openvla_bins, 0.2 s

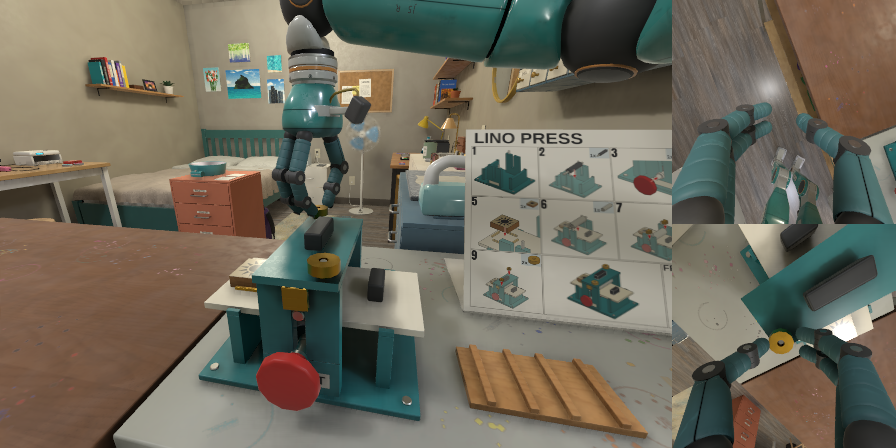R -28 -32 401, 0 95 32, -63 25 -73, 31, tips 0 -25 145, 12 21 146, -12 25 146. L -402 36 51, -34 78 52, 58 -26 77, 27, tips 0 22 146, 12 -21 147, -12 -21 147. Base. Head -31 19. Camera 269, 0 -95 -32

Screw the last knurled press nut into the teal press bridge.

128 128 129 128 44 99 68 128 129 128 128 128 128 128 128 129 128 128 128 128 128 128 53 128 128 128 128 128 128 128 128 128 128 128 128 128 128
